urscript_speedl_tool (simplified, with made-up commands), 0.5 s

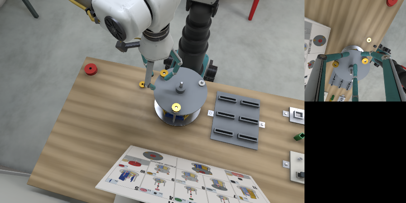R -2 548 323, 1 100 0, 38 0 93, 44, tips 0 -29 199, 24 14 199, -25 14 199. Camera 738, -3 91 41, 100 3 0

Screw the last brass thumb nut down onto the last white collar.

speedl(in_tool([0.075, 0.072, 0.019, 0.00, 0.01, -1.94]), a=5)
rq_move(190)
set_thumb([0.000, 0.000, 0.000])
set_index([0.000, 0.000, 0.000])
set_middle([0.000, 0.000, 0.000])
